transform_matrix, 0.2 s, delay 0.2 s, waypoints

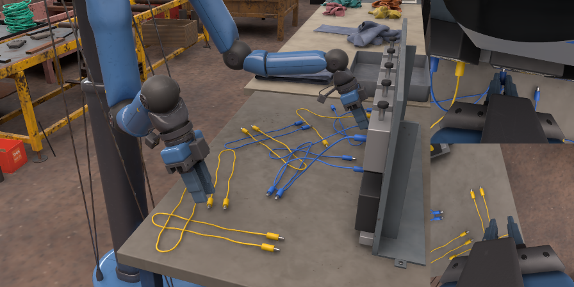R 407 -441 173, 38 -3 -93, -8 -100 0, 24. L 676 221 75, 47 0 -88, 0 -100 0, 13. Base. Camera 732 -1136 681, -35 82 -46, 93 37 -4
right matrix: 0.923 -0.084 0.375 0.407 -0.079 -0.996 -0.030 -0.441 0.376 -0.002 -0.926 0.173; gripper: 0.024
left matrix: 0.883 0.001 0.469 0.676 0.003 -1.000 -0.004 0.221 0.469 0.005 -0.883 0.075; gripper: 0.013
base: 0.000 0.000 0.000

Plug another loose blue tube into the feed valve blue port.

right matrix: 0.921 -0.086 0.380 0.409 -0.079 -0.996 -0.032 -0.440 0.381 -0.001 -0.924 0.172
left matrix: 0.876 0.001 0.482 0.696 0.003 -1.000 -0.003 0.222 0.482 0.004 -0.876 0.077; gripper: 0.000
